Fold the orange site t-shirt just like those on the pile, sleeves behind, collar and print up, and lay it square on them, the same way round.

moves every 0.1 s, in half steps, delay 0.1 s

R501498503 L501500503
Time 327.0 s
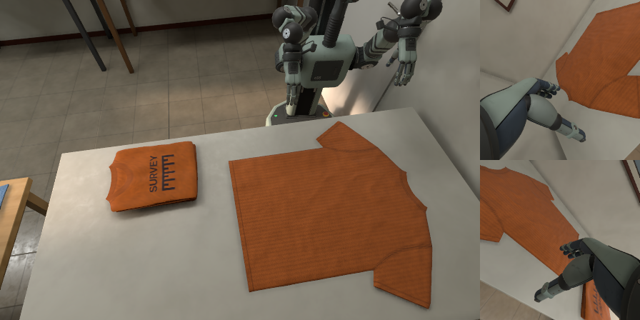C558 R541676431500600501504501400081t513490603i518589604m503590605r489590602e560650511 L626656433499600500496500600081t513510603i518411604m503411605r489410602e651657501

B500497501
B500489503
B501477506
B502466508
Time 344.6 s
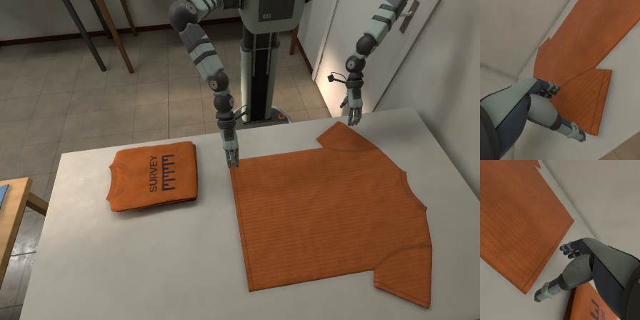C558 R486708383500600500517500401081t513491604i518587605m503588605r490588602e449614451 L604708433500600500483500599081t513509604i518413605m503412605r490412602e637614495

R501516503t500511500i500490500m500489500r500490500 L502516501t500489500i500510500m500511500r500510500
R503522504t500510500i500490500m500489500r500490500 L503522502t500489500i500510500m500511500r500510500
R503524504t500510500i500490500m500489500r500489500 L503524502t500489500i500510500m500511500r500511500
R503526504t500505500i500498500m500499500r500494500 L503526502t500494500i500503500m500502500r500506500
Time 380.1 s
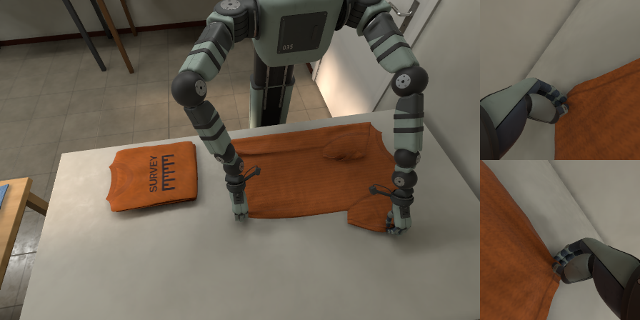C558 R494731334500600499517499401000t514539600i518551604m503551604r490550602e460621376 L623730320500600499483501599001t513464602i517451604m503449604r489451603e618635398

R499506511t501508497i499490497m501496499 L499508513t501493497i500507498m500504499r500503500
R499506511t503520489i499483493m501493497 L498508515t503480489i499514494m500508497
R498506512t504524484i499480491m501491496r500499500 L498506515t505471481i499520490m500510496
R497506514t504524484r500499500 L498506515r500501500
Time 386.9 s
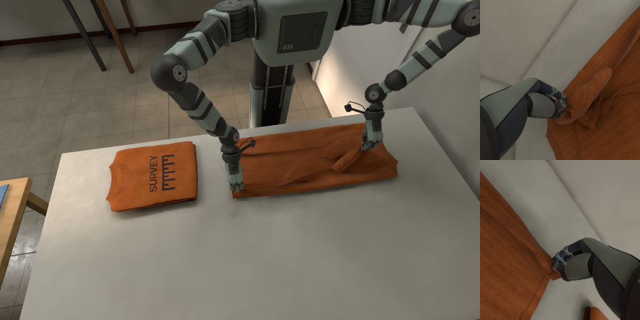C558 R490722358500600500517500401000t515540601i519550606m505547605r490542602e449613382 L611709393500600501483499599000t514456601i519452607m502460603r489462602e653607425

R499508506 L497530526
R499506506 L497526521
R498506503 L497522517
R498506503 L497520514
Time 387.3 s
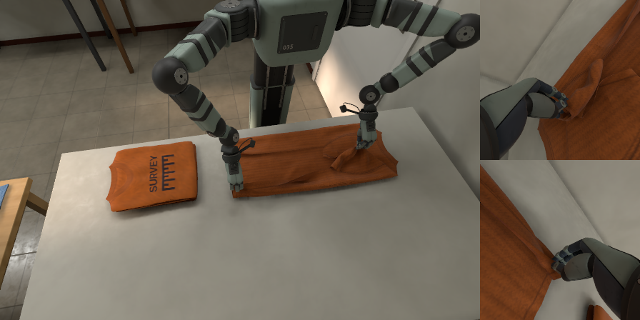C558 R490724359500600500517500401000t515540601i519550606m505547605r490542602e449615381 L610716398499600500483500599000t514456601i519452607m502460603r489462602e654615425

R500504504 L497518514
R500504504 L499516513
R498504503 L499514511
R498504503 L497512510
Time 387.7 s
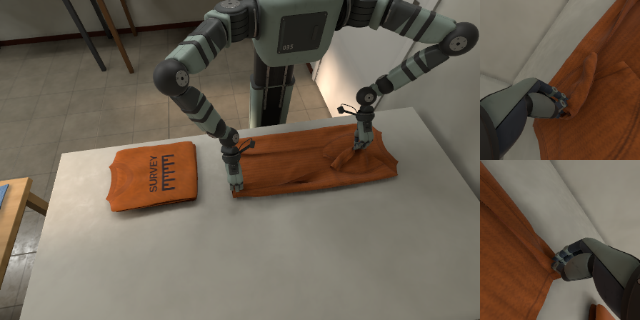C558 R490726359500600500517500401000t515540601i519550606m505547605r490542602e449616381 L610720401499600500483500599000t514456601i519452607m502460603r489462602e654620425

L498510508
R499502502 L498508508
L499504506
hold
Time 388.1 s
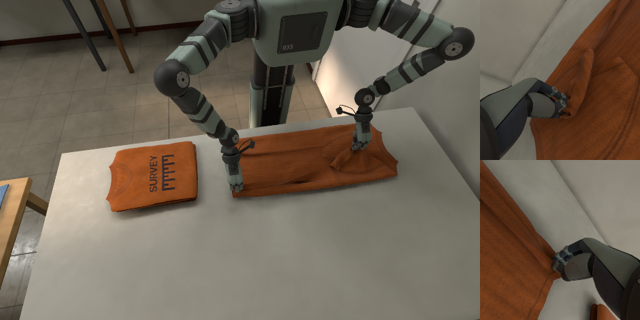C558 R490726360500600500517500401000t515540601i519550606m505547605r490542602e450616381 L609722402499600500483500599000t514456601i519452607m502460603r489462602e653623424

hold
R498500503 L500500504
R499500506 L500500509
L499500511
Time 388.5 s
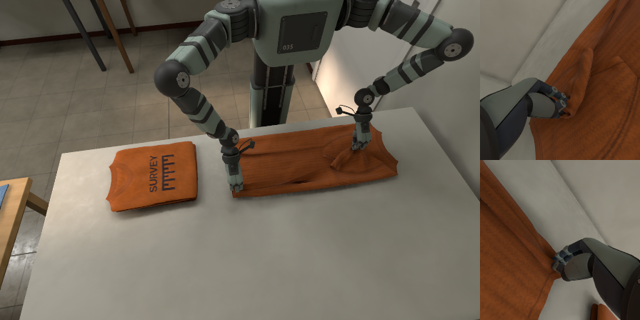C558 R490727360500600500517500401000t515540601i519550606m505547605r490542602e450617381 L610723403499600500483500599000t514456601i519452607m502460603r489462602e653623424

R498498508 L499500513499500497500
R497498510 L497500517
R498500508 L496500519
R498500508 L496500519
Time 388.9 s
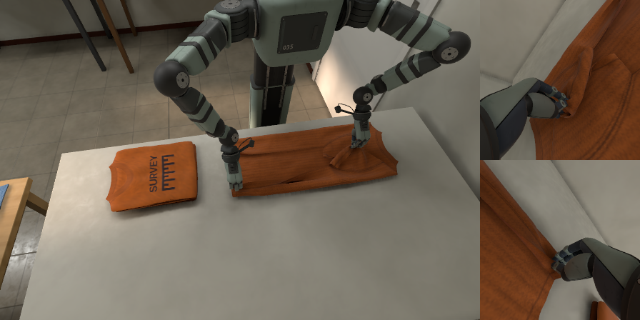C558 R490727361500600500517500401000t515540601i519550606m505547605r490542602e449617381 L609723405500600500483500599000t514456601i519452607m502460603r489462602e653626425

R499500511 L497500517
R499500511 L497500517
R498500508 L498500515
R497498505 L499498511498500499500
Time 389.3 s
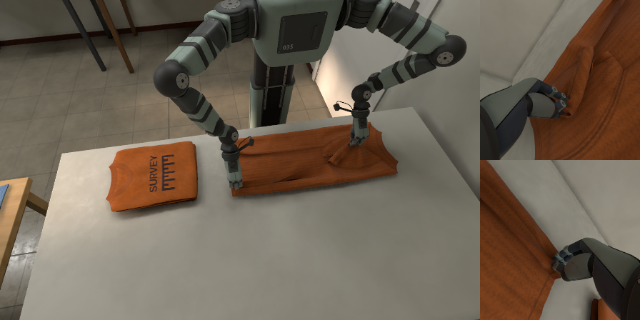C558 R489727363500600500517500401000t515540601i519550606m505547605r490542602e449617381 L609723408500600500483500599000t514456601i519452607m502460603r489462602e653630426

L500498509
hold
hold
R501500503
L498500503
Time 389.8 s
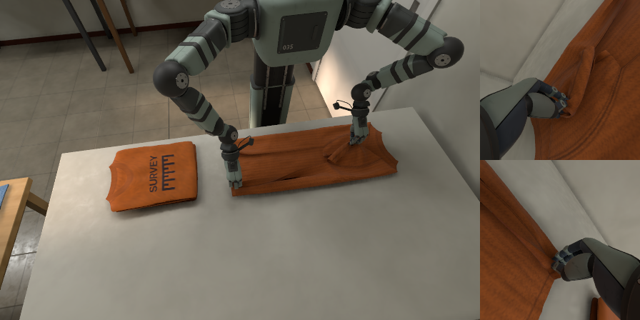C558 R489727363500600500517500401000t515540601i519550606m505547605r490542602e449617382 L609723409500600500483500599000t514456601i519452607m502460603r489462602e653631426

hold
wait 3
R498498503 Lt504473481
R497498505t502522487i498480491m499492496r500502500 L499500506t502481488i497522490m502504498r500497500
R498500508501500498500t500504498i498492497m499500499r500507500 L499500511t500500498i498507496m501496500r500494499
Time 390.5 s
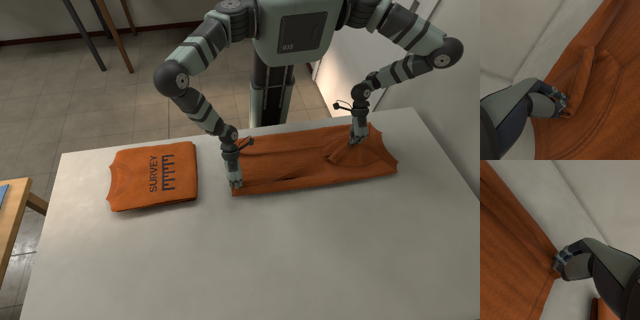C558 R489727363500600500517500401000t515540601i519550606m505547605r490542602e449617382 L609723409500600500483500599000t514456601i519452607m502460603r489462602e653632427

R499500511t499493503i500497499m499501500 L498500512t498508503i499505498m501496501r500493500
R498500512t499486503i502502499m500505500r500508500 L498500512t498515504i499500499m501492502r500492500
R498500512t499488503i501499499m500502500r500503500 L498500512t497516505i498503498r500495500
R499500511t499490501i500504500m500505500r500504500 L499500511t497517503i498500498m501491501r500494500
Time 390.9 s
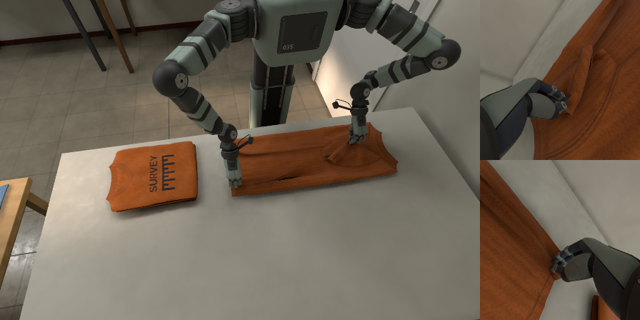C558 R489727365501600500517500401006t513531604i518550605m504550605r490550602e448618382 L608723411500600500483500599000t514465603i518451606m503454605r489453602e653634428

R497500510t500497500i500501500m500502500r500502500 L499502511t499505501i500500499m500498501r500498500
R497500510t500496500i500504500m500504500r500505500 L498502512t500503500i500496501m500497500r500496500
R499500511t500499500i500502500m500501500r500502500 L498500512t501499499m499500500r500498500e508510518
R498500512t500496500i500505500m500504500r500504500 L499500511t500503499i500494500m500496499r500495500e512506523
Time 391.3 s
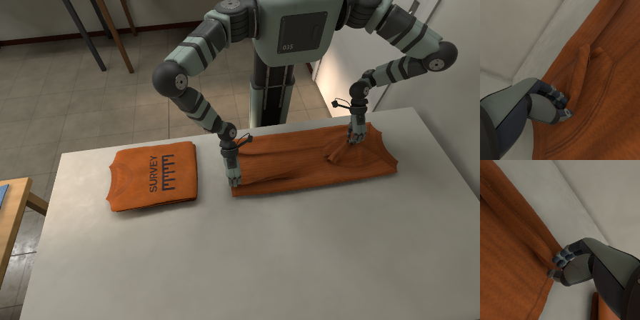C558 R488727367501600500517500401016t512525605i518553605m504553605r490554602e448618382 L608724413500600500483500599012t512474605i517450605m504449606r489449602e653637430

R499500511t500494500i500507500m500507500r500507500 L498500512t500506500i500492500m500493500r500493500e507510520
R499500511t500491500i500510500m500510500r500510500 L499500511t500509500i500490500m500490500r500490500e506508517
R500500509t500489500i500511500m500511500r500511500 L498500508t500511500i500489500m500489500r500489500e506506517
R499500506 L498502508t500510500i500491500m500490500r500490500e508504514
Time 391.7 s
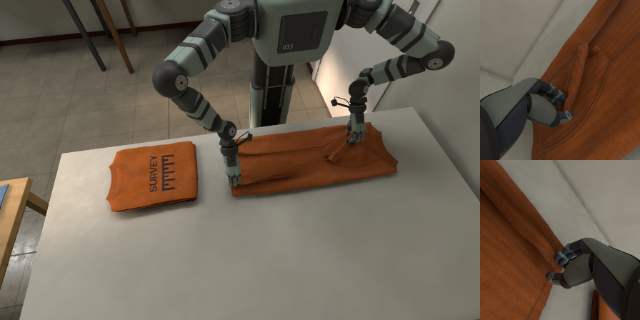C558 R488727369501600500517500401031t512518605i518562605m504562605r489562602e448619382 L608724415500600500483500599028t512480605i517440605m504440605r489440602e655639435

Li500494500e505504512
R498498503
hold
hold
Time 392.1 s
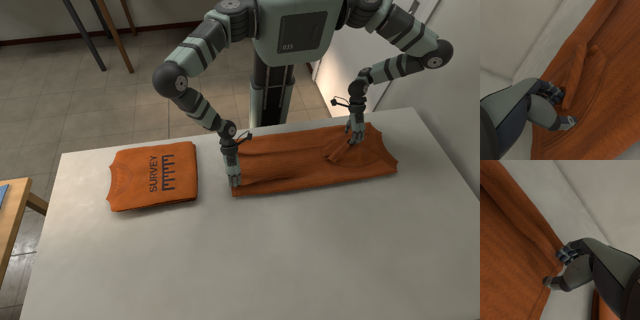C558 R488727370501600500517500401044t512511605i518567605m504567605r489568602e447619382 L608724416500600500483500599043t512488605i517433605m504432605r489432602e655640437

hold
R500500504499500502500 L499498506e504502509
R499500511 L498498512e505508519
R498498512 L497498517e504510521
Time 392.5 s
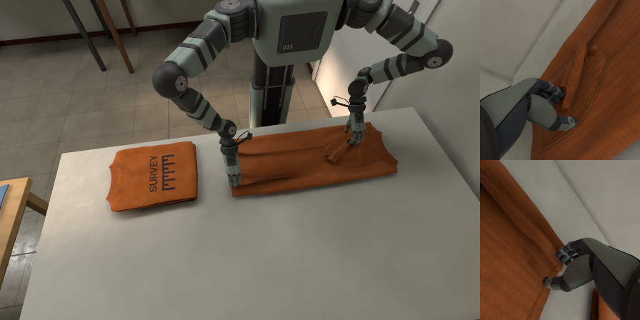C558 R488727370500600500517500401044t512511605i518568605m504567605r489568602e448619382 L608724417500600500483500599044t512489605i517433605m504432605r489432602e656641439

R497498514e493506505 L497498517e504510518
R497500517 L496500516e503514520
R497500517 L496500516e501514519
R497498517 L496498519e500514521
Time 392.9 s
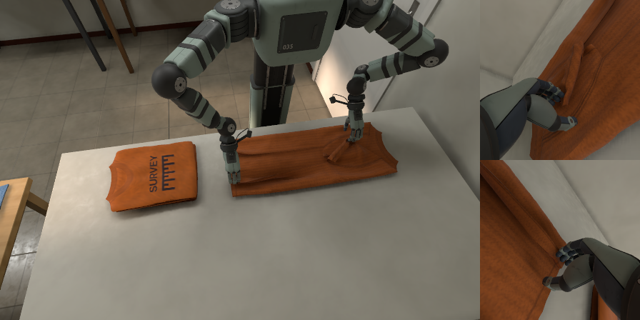C558 R488727373500600500517500401044t512511605i518568605m504567605r489568602e446620383 L607724420500600500483500599044t512489605i517433605m504432605r489432602e656644444

R495498518 L498498520e500514521
R495500520 L497500521e499514522
R496500523 L495498520e500514525
R496498523 L494498522e501512531
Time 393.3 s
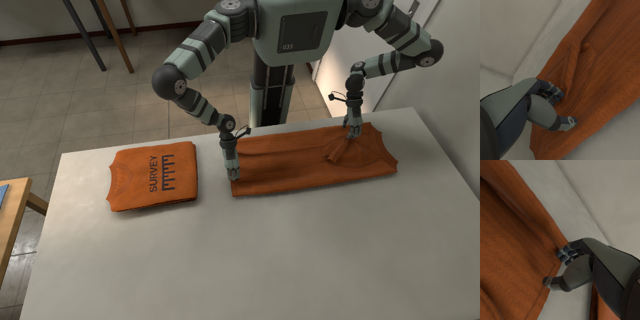C558 R487727377500600500517500401044t512511605i518568605m504567605r489568602e446622384 L606724424500600500483500599044t512489605i517433605m504432605r489432602e656647449

R497496521 L496498523e504510539
R497494521 L497496521e504508541
R494494522 L497496521e503506540
R496490519 L496494519e502504538
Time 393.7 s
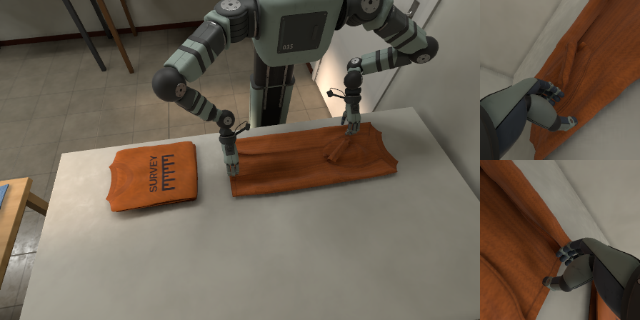C558 R486726382500600500517500401044t512511605i518568605m504567605r489568602e445625385 L605724428499600500483500599044t512489605i517433605m504432605r489432602e657649458

R496488519 L497492517501502498500e501502535
R497486514 L497490514e501500531
R498482512 L498488512e500498528
R499480511 L499488511e501496526
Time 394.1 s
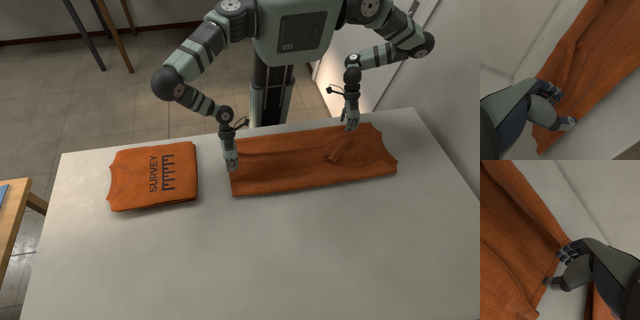C558 R485723385500600500517500401044t512511605i518568605m504567605r489568602e443625386 L605722431500600501484500599044t512489605i517433605m504432605r489432602e657649465

R500478509 L500486509e501496523
R498478508 L500486509e500496521
R499478506 L499486506e499496518
R499480506 L500486504e500494516
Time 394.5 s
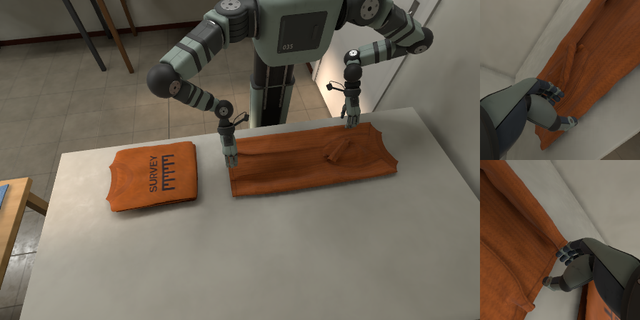C558 R485718386500600500517500401044t512511605i518568605m504567605r489568602e441623387 L605719433500600500484500599044t512489605i517433605m504432605r489432602e657648470

R500484504 L500488504e498496512
R501490503 Le498498508
hold
hold
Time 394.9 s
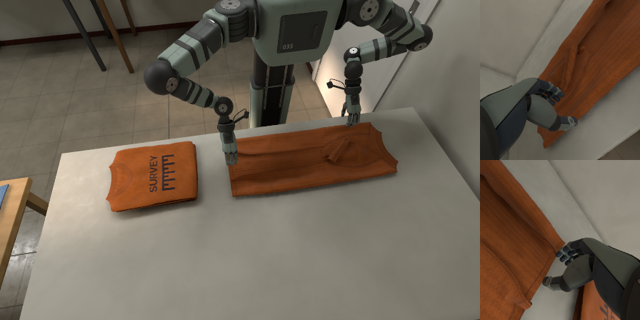C558 R485716386500600500517500401044t512511605i518568605m504567605r489568602e440621388 L605717433500600500484500599044t512489605i517433605m504432605r489432602e657647472

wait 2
B500500502
B499499509
B497499518
B496498527
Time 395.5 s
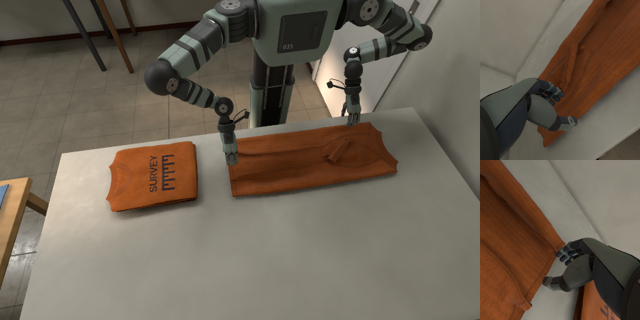C558 R487716386500600500519500402044t512511605i518568605m504567605r489568602e442621386 L605717435500600500482500598044t512489605i517433605m504432605r489432602e657647476

B495498536
B494497545
B492497552
B491496559
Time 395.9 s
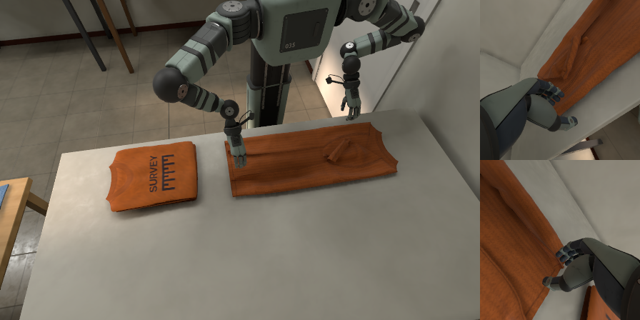C558 R496716383500600500531500405044t512511605i518568605m504567605r489568602e453621377 L608717446500600500470500595044t512489605i517433605m504432605r489432602e654647494

B491495565
B491495570
B490495573
B489495576
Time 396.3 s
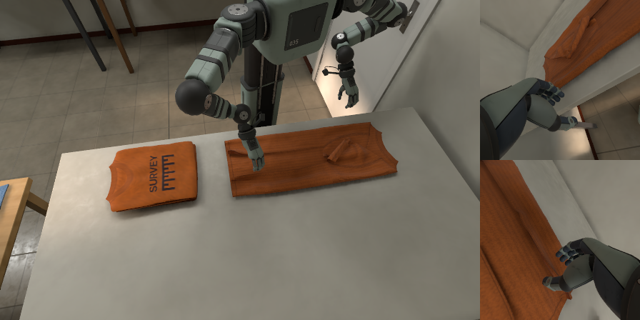C558 R512716380500600500549500413044t512511605i518568605m504567605r489568602e472621365 L609717464500600500451500587044t512489605i517433605m504432605r489432602e643647522

B489494579
B489494579
B489494579
R497500501 B489495576
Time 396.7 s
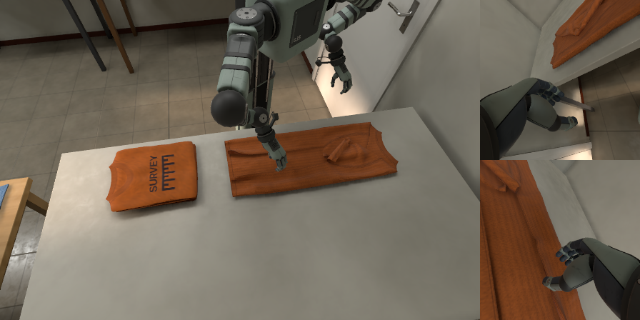C558 R532716381500600500569500428044t512511605i518568605m504567605r489568602e496621357 L605717487500600500431500573044t512489605i517433605m504432605r489432602e624647551

R497500501 B490495573
B491495569
B491495566
B491496560
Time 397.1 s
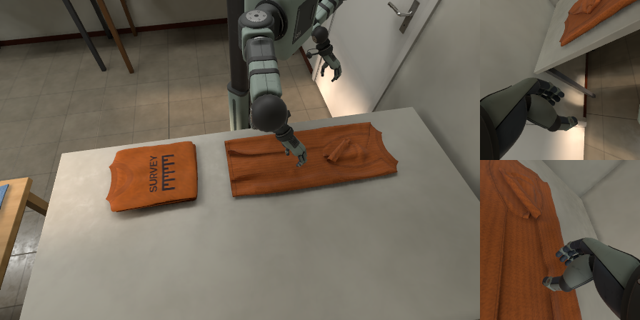C558 R549716386500600500583500445044t512511605i518568605m504567605r489568602e519621354 L597717505500600500417500556044t512489605i517433605m504432605r489432602e602647572

B492497553
B494497544
B495497537
B496498528
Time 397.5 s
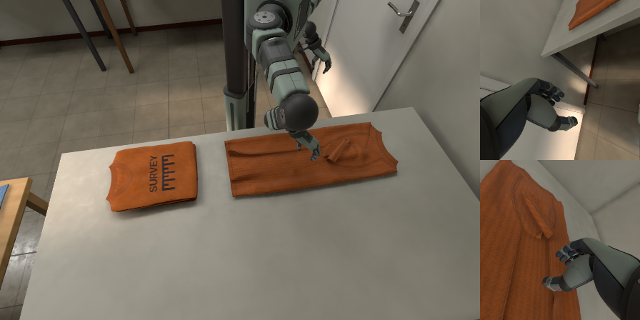C558 R559716392500600500591500458044t512511605i518568605m504567605r489568602e534621356 L588717517500600500409500542044t512489605i517433605m504432605r489432602e585647583

B497499519
B499500509
hold
hold
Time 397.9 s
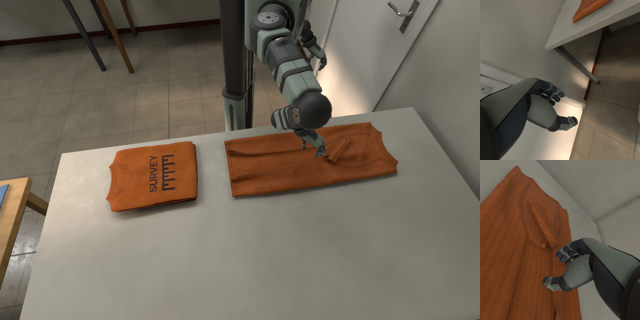C558 R563716394500600500593500463044t512511605i518568605m504567605r489568602e538621357 L586717521500600500407500538044t512489605i517433605m504432605r489432602e581647586

hold
hold
hold
R502498501t500503500i500498500m500498500r500498500 L499500497t500497500i500502500m500502500r500502500
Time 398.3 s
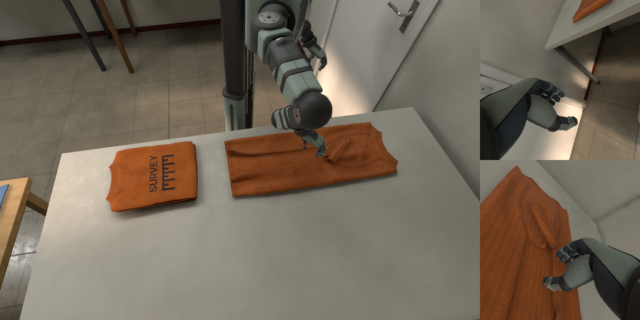C558 R563716394500600500593500463044t512511605i518568605m504567605r489568602e538622357 L586717521500600500407500538044t512489605i517433605m504432605r489432602e581647586

R507498499500502500500t500505500i500495500m500495500r500495500 L505500491500502500500t500495500i500505500m500505500r500505500
R514500499500506500500 L509498484500506500500i500502500m500501500
R522500498500508500500t501506499i500498500m500499500 L513498477500508500500t501483497i500509499m500505499
R529498498500510500500t501515497i500493499m500497499 L518498469500510500500t500499500i500502500m500502500e510500494
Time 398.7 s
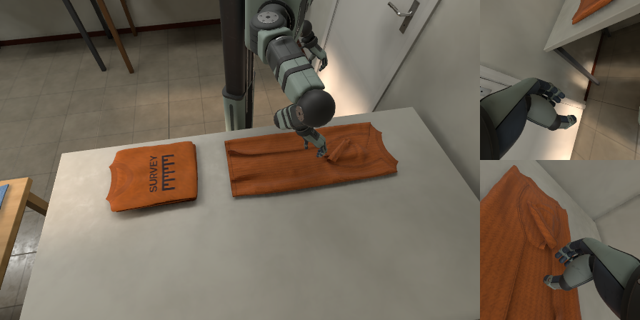C558 R565716394500600500592500460035t512515605i518563605m504563605r490564602e542618358 L587717518500600500409500540036t512484605i517436605m504435605r489436602e582648585

R533498498500512500500t500502500i500499500m500499500 L519500462500512500500t501491498i500507499m500505499
R536498497501514498500t500496501e531464515 L520500461500514500500t500507501i500498500m500500501
R534498496501514498500e523476513 L522498460498514499500m500499500
R535498494500514500500e514494508 L523498455497514501500
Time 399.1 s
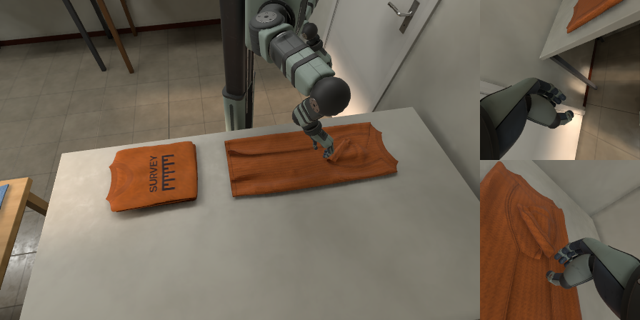C558 R574716394501600500588500452030t513519604i518562605m504562605r490563602e549611361 L592717510500600500413500549027t513479604i517440605m504438605r489437602e586648583

R539500492500516500500e523506513 L523498451499514502500
R542500491499516502500e528518516 L524498449500516500500t500501500
R549498491499518502500e535520520 L529498440499520502500
R556498490500522500500 L533498433499522502500
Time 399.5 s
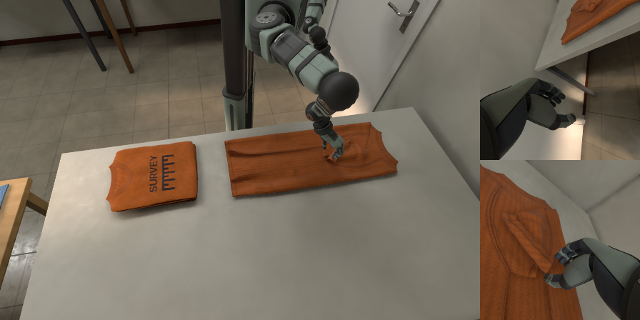C558 R583716392501600500581500442033t513517605i518562605m504562605r490563602e554614364 L598717499500600500419500559033t513484605i517438605m504437605r489437602e595644579

R560500490500524500500 L535498433499522502500
R563500490500524500500 L536498431499524502500
R565498490500524500500 L536498431501524503500
R565498490500524500500 L536498428502524501500e546504434
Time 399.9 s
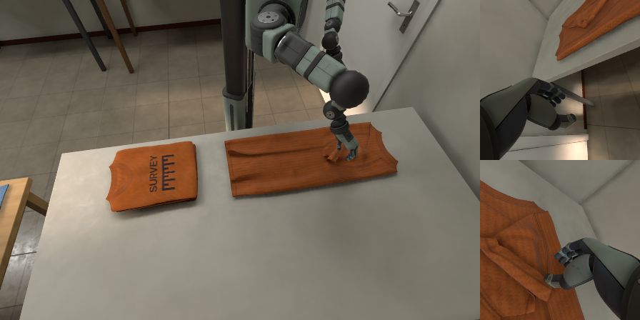C558 R598716390501600500569500428033t513517605i518562605m504562605r490563602e564616372 L608716483500600500431501573033t513484604i517438605m504437605r489437602e607641567

R565498490500524500500 L537498426500524500500
R567498491500524500500 L538498427500524500500
R567498491500524500500 L541498427500524500500
R565498490500524500500 L538498427499524502500
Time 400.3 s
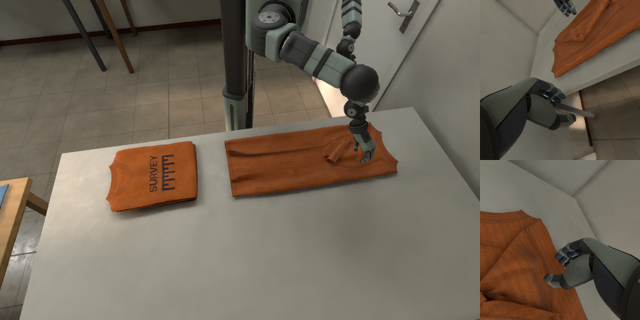C558 R613716388500600500554500416033t513517605i518562605m504562605r490563602e571618380 L617716467500600500446500584033t513484604i517438605m504437605r489437602e615642553

R562496491500522500500 L537498429500524500500e522502437
R561496493500522500500 L535496433500522500500
R558498491498520499500 L533496436498522499500
R553498491498520499500 L533496441498520499500
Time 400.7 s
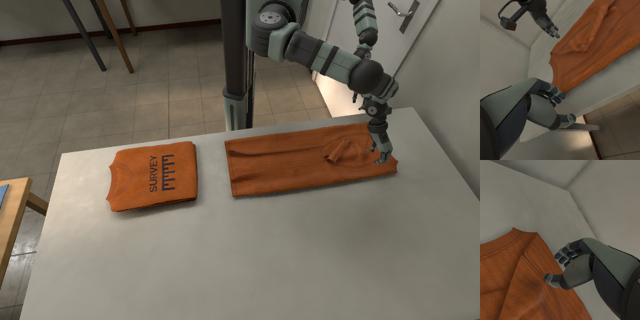C558 R628715386500600500539500408033t513517605i518562605m504562605r490563602e578622390 L626716451500600500461500592033t513484604i517438605m504437605r489437602e620641539

R550498493500518500500 L531498444500518500500
R547496494501516498500 L528498447500516500500
R541496493499514497500 L524496454499514497500
R536498493498514499500 L520496461499514497500e500502454
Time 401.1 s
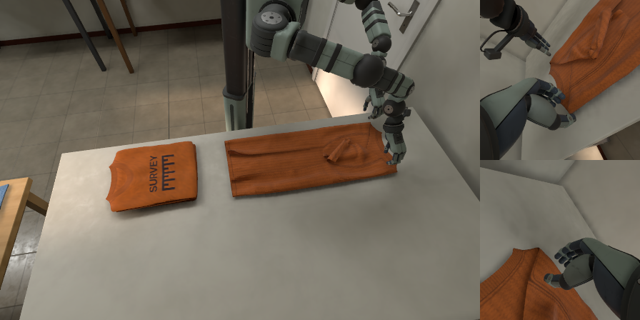C558 R639715384500600500526500403033t513517605i518562605m504562605r490563602e583627403 L633716439500600500474500597033t513484604i517438605m504437605r489437602e622639526

R531498494498512499500 L518498469498512499500
R520498497500508500500 L514498476500508500500
R510498499501504498500 L510498483500506500500
R503496499 L503498490
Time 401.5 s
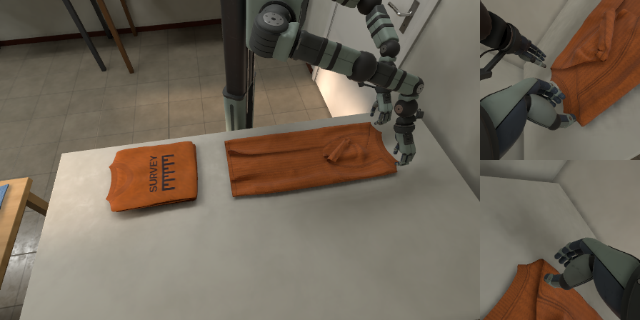C558 R646716384499600501519501402033t513517605i518562605m504562605r490563602e584636418 L638715432500600500482500598033t513484604i517438605m504437605r489437602e622639519

R499492497498502499500 L500498496
Re498512520 L499498497e499502493
hold
hold
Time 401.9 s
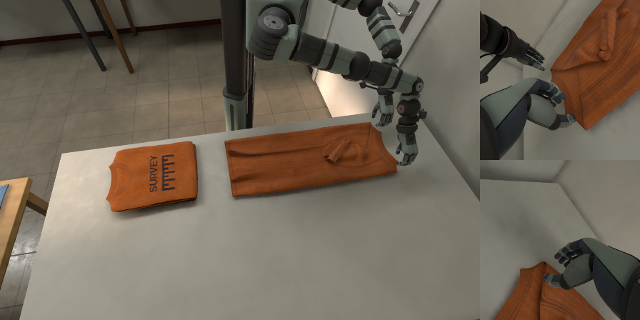C558 R648715383500600500518500402033t513517605i518562605m504562605r490563602e584638422 L638715431500600500483500599033t513484604i517438605m504437605r489437602e622639519

hold
hold
hold
R491500500 L497502501
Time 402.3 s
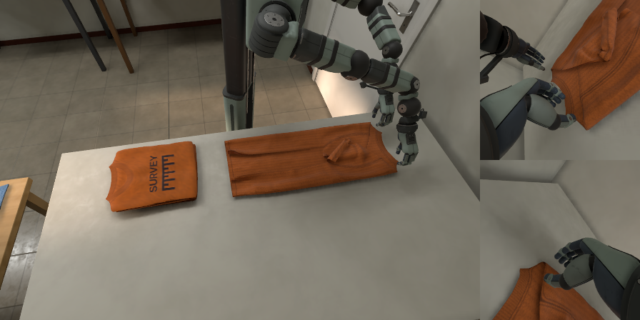C558 R647716383500600500517500401033t513517605i518562605m504562605r490563602e584639422 L638715431500600500483500599033t513484604i517438605m504437605r489437602e622639519

R491504500 L497506501
R488510500 L498512499
R488514500 L501516498
R488520500 L501520498
